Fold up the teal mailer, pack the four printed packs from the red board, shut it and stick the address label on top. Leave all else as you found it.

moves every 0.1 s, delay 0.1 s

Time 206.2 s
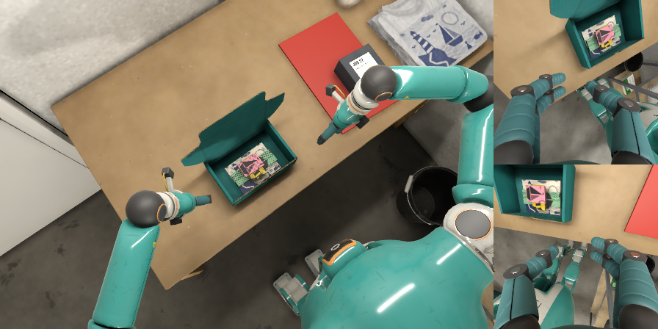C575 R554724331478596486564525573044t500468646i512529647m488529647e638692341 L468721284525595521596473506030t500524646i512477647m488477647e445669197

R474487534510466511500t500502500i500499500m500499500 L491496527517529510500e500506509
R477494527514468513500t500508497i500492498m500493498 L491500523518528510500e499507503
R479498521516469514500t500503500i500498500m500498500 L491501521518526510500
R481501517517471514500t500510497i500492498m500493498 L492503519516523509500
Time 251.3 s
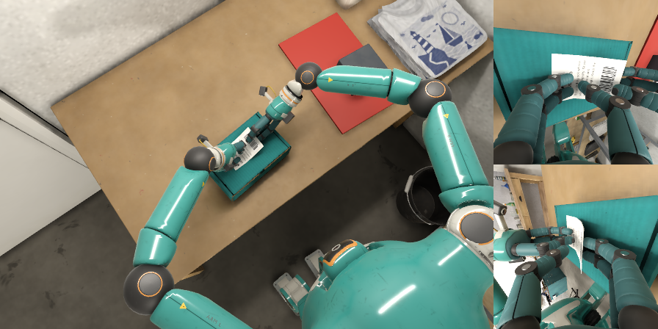C575 R506748333440558446544581539019t500481645i512518647m488517647e611699342 L494753321535588533565452559006t500512645i512488647m488490646e455678234

R517500517
R518498518 Li500485504
R518495518
R517494516
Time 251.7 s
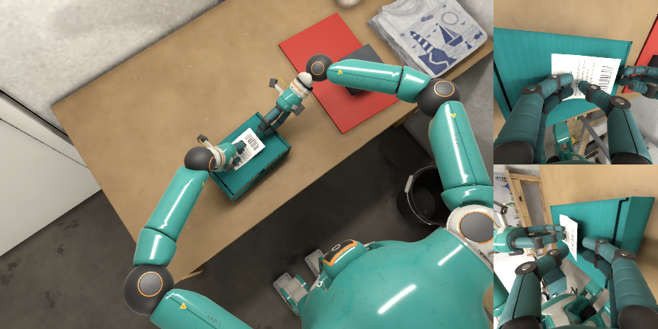C575 R515747341439558446543581539019t500481645i512518647m488517647e618699343 L494753321535588533565452559006t500512645i512488647m488490646e455678234

R510496510
hold
R499501501 Li500486504
Lm500474505
hold
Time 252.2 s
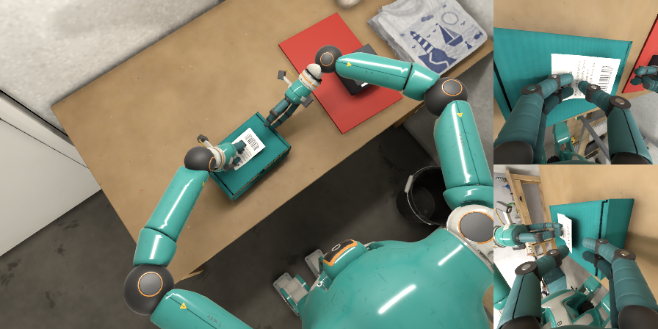C575 R519746344440558446543581539019t500481645i512518647m488517647e620698343 L494753321535588533565452559006t500512645i512488647m488489646e455678234

hold
R501502498503500496500 Lm500474506
R503503494506500492500 Li500487504
R505504490509499489500
R506506487511499487500
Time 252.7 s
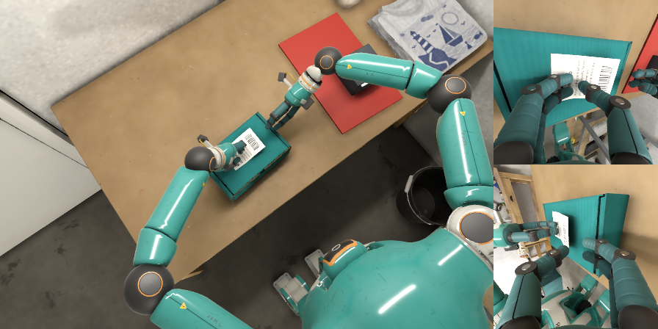C575 R520747342444566450549575544019t500481645i512518647m488517647e620695343 L494753322534588533565452559007t500512645i512488647m488489646e455678234

R506506487511500487500e497473501
R506506489510500488500 Li500488504
R505507492508500491500
R503509495505500494500 L498514499
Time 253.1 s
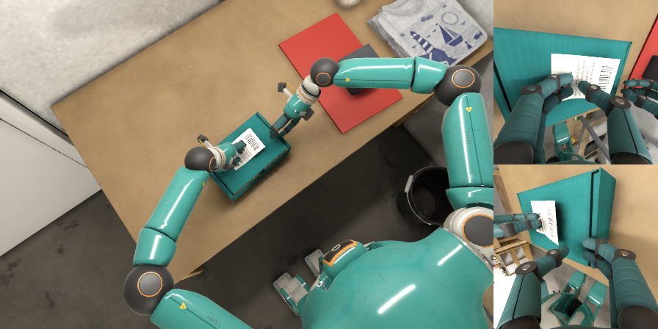C575 R524749337458582462561557555019t500481645i512518647m488517647e619685343 L494753321534588533565452559007t500512645i512488647m488489646e455678234

R502513496 L500511508
R501514497 L504508519
R501509500 L511508526i500491504
R500506501 L516509526m500480505
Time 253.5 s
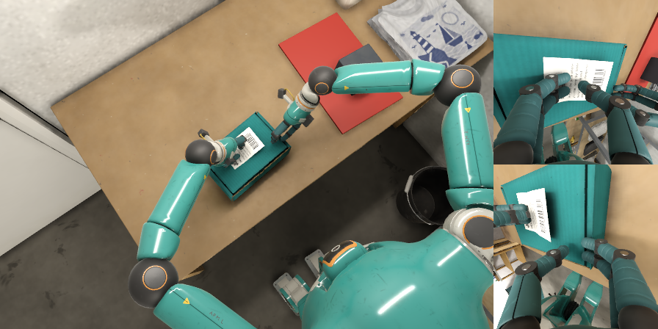C575 R525753335461585465563553557017t500481645i512516646m488516646e618684343 L495752326534588532565453559013t500512645i512483649m488482648e457679237

Ri500502501m500503501 L522511523i500498501m500485504
Ri500503501 L525512521i500501500m500489504
Ri500504501 L525512516i500502499m500491503
Rm500505502 L523512510i500503499m500492503
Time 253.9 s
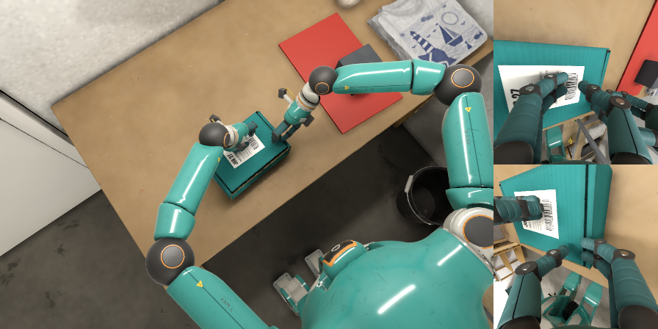C575 R525754335461585465563552557016t500481645i512515646m488515646e619684343 L503752336534589532566454559014t500512645i512481650m488480649e464680247

Ri500505502 L521511498i500504498m500492503e505498505
Ri500506502m500506502 L517510488i500504498m500493503e499493497
Rm500507502 L509509483i500504498m500492503
Ri500507502 L498508482i500503499m500491504
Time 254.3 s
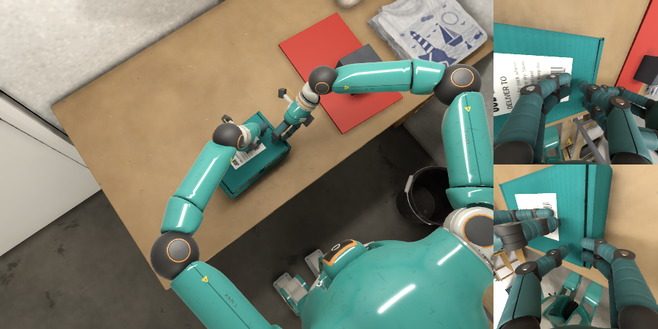C575 R525754335461585465563553557017t500481645i512516646m488515646e619684343 L510753334534588532566453559008t500512645i512486648m488487648e466679249

Rm500507502 L487507480
Ri500507503m500508503 L479506479i500501500m500488504
Ri500507503 L474506479m500486504
Ri500507503m500508503 L473506480
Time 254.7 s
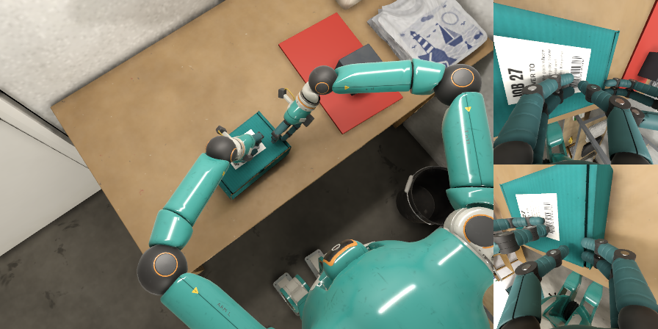C575 R525753335461585465563553557018t500481645i512517646m488516646e619684343 L505753327534588533565452559005t500512645i512489647m488491647e461677242

Ri500507503m500508503 L474506481m500485504
L476505483
Ri500507502 L479505493m500484503
Rm500508502 L482506505
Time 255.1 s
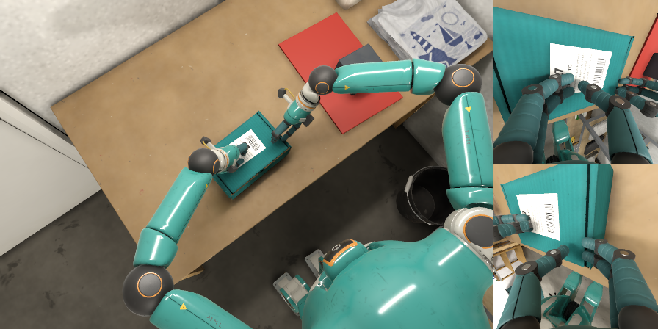C575 R525753335461585465563553557018t500481645i512517647m488517647e619683343 L495753320534588533565452559005t500512645i512489647m488491647e455677233

Ri500507502m500508502 L486506513m500484503
L492505516m500484504
Rm500509502 L502505516
L510506515m500487504
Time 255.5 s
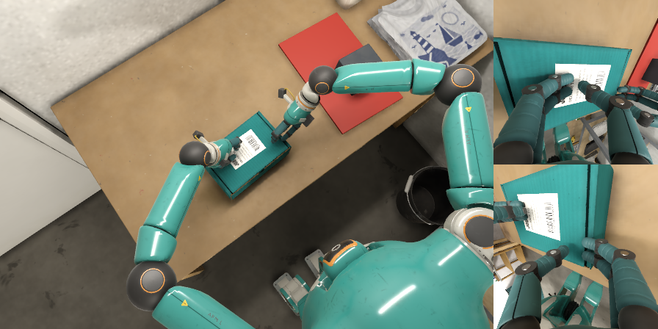C575 R525753335461585465563553557019t500481645i512517647m488517647e618683343 L491753325534588532565453559007t500512645i512489647m488487647e456680235

Ri500507502 L509506509
Ri500507502 Lm500490503
L502507501m500491503
Lm500492503
R500504501t500496500i500512501m500513502 L501505501t500505500i500495500m500488503
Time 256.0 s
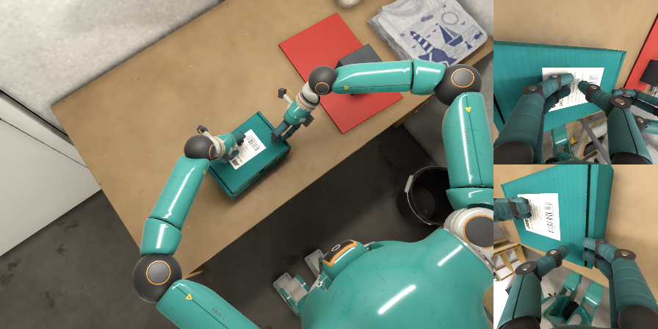C575 R525753335461585465563553557019t500481645i512518647m488518647e618683343 L493753328534588532566453559008t500512645i512489647m488485647e458680239

R502493503t500487500i500522500m500523500 L499494499t500513500i500487500m500478502
R506480506500499499500t500479500i500533499m500534499 L497481495t500521500i500479500m500467500e497485493
R513472509502500500500t500474500i500537496m500541495 L493474487501500501500t500526500i500474500m500459496
R521471511505500500500t500473500i500524498m500525498 L490477478501500502500t500528500i500472500m500474497
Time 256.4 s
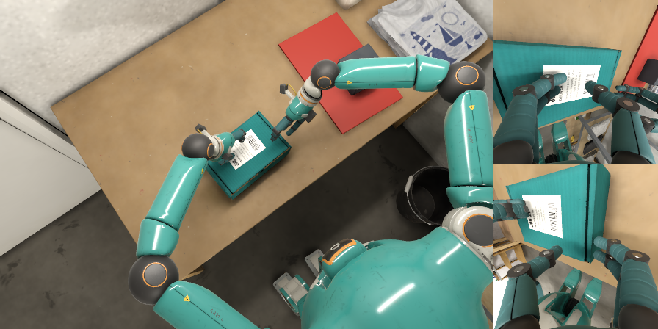C575 R527747337462585465563552557057t500467646i512541647m488541647e620681343 L492748326534588532566453559041t500527646i512475647m488463649e457677238

R532475516508500499500t500478500i500513500m500512500 L485484467501500503500t500528499i500471499m500483498
R539475521510500499500i500503502m500501502 L481486458501500504500m500494500
R540477521510501499500i500500501 L479487449501500505500t500511500m500498501
R537480519509501499500m500498501 L477486445501500505500t500504500i500495500
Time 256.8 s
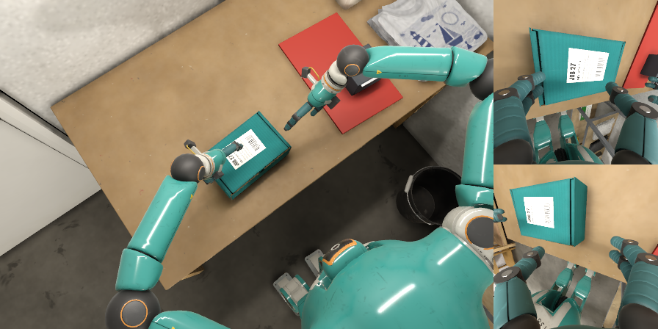C575 R541736345462589477564544563100t500442646i512559646m488560646e633673341 L485740310529590534568456558097t500557645i512445647m488441646e451669223

R530485515508500499500i500499500 L476485443501500505500m500501500
R521489511506500499500m500499500 L476486444501500506500m500501500e495486439
R511494506e508495496 L479488450501500505500
Re500496499 L482489457500500504500
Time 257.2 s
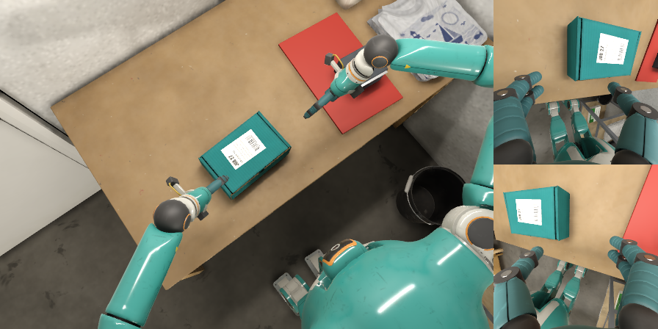C575 R553729351462592487565536567100t500441646i512558646m488558647e645669337 L475733286521591537572460557100t500559645i512442647m488442646e447662196

L485491466500500503500
L490495475500500502500
L495497488
R500501501
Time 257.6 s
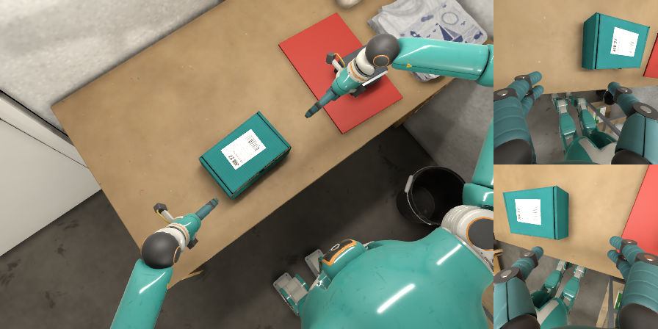C575 R553729352462592487565536567100t500441646i512558647m488558647e646668336 L470729272517591538573463557100t500559645i512442647m488442646e449661178

hold
L500501500
hold
hold
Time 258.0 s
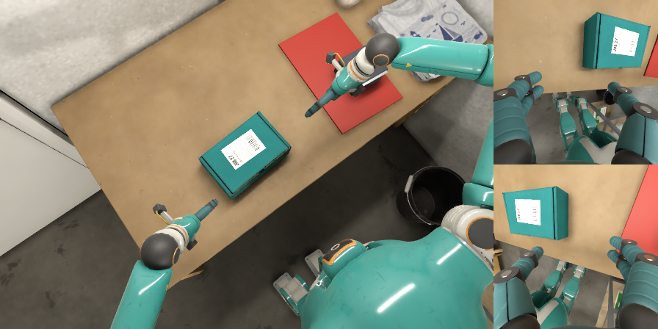C575 R553729352462592487565536567100t500441646i512558647m488558647e645668336 L470729272517591538573463557100t500559645i512442647m488442646e449661177

R501501499
hold
hold
R500501499
hold
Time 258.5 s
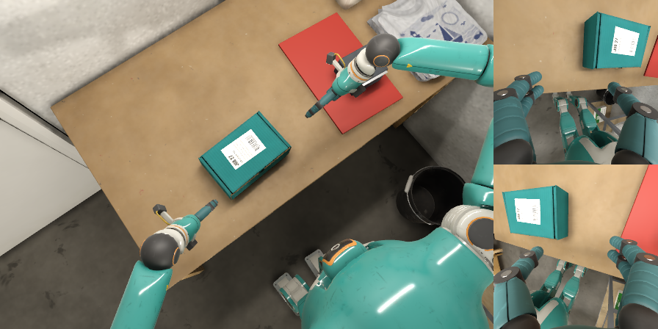C575 R553729352462592487565536567100t500441646i512558647m488558647e646668336 L470729272517591537573463557100t500559645i512442647m488442646e449661177

hold
hold
hold
hold
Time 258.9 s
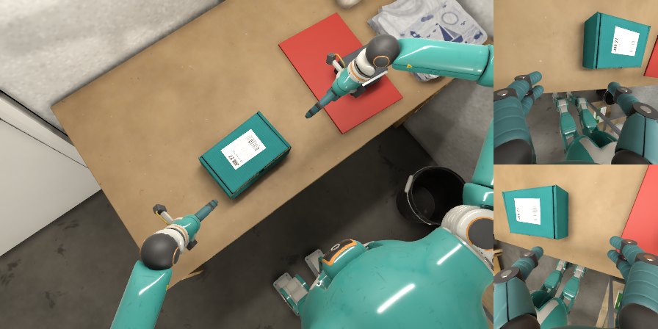C575 R553729351462592487565536567100t500441646i512558647m488558647e646668336 L470729272517591537573463557100t500559645i512442647m488442646e449661177

hold
hold
hold
hold
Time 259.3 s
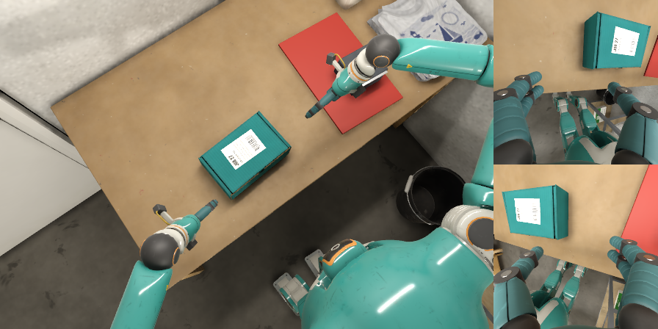C575 R553729351462592487565536567100t500441646i512558647m488558647e646668336 L470729272517591537573463557100t500559645i512442647m488442647e449661177

done
